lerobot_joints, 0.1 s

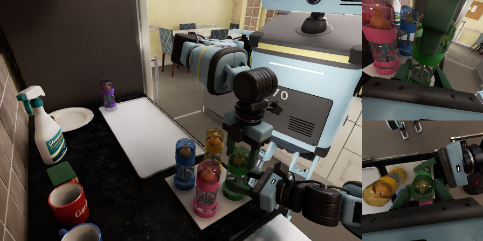R joints 118 8 -95 87 -79 87 86, 461 23 141, 0 0 -100, 14 99 0, 58. L joints 60 40 -58 103 -65 39 -62, 462 22 67, 8 -96 -26, -100 -8 0, 56. Torso joints 472. Base. Camera 881 214 516, -61 -60 -52, -71 71 1
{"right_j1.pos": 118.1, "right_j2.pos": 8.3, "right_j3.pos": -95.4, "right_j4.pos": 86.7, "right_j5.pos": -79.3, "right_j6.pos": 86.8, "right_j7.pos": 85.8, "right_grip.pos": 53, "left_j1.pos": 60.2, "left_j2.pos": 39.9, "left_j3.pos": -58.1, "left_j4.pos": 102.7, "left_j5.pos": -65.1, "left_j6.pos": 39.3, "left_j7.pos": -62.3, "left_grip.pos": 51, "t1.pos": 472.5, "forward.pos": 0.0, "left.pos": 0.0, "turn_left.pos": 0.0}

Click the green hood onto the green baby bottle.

{"right_j1.pos": 118.1, "right_j2.pos": 8.3, "right_j3.pos": -95.3, "right_j4.pos": 86.6, "right_j5.pos": -79.2, "right_j6.pos": 86.9, "right_j7.pos": 85.7, "right_grip.pos": 63, "left_j1.pos": 60.1, "left_j2.pos": 39.8, "left_j3.pos": -58.1, "left_j4.pos": 102.6, "left_j5.pos": -65.0, "left_j6.pos": 39.3, "left_j7.pos": -62.3, "left_grip.pos": 46, "t1.pos": 472.7, "forward.pos": 0.0, "left.pos": 0.0, "turn_left.pos": 0.0}
